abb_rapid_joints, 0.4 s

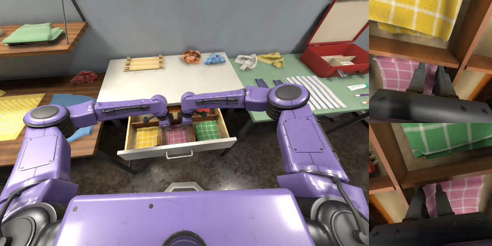R joints 94 18 64 89 -63 -69 -9, 488 -11 22, -1 12 -99, -100 -9 0, 24. L joints 86 34 74 99 -73 -77 3, 479 79 22, 1 -12 -99, 100 10 0, 24. Torso joints 689. Base. Camera 119 -2 649, 53 -2 -85, -3 -100 0
T_ROB_R: MoveAbsJ [93.7,17.8,63.8,88.8,-63.0,-69.3,-8.9], vmax, fine, tool0;
T_ROB_R: g_MoveTo 23.5;
T_ROB_L: MoveAbsJ [85.5,34.1,73.8,99.3,-72.6,-77.3,3.2], vmax, fine, tool0;
T_ROB_L: g_MoveTo 23.9;
Set_torso [689.3];
Set_base [0.0,0.0,0.0];

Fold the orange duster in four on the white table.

T_ROB_R: MoveAbsJ [95.7,18.9,65.4,90.2,-60.9,-72.0,-7.9], vmax, fine, tool0;
T_ROB_L: MoveAbsJ [88.1,34.8,74.5,100.6,-69.6,-79.5,4.0], vmax, fine, tool0;
